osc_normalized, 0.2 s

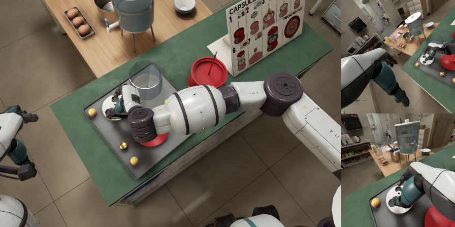R 686 502 64, 25 56 -79, 92 -40 0, 26, tips 21 26 153, 22 90 155, 8 54 93. L 492 696 326, 0 0 -100, -100 0 0, 119, tips 21 14 152, 30 -130 154, 6 -130 154. Camera 271 401 962, 34 -10 -93, -21 -98 3

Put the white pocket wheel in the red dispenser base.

[-0.003, -0.006, -0.071, 0.000, 0.000, 0.000, 0.74, 0.000, 0.046, 0.000, 0.007, -0.046, 0.000, 0.000, 0.000, 0.000, 0.001, -0.001, 0.000, 0.000, 0.000, 0.000, -1.00, 0.000, 0.000, 0.000, 0.000, 0.000, 0.000, 0.000, 0.000, 0.000]
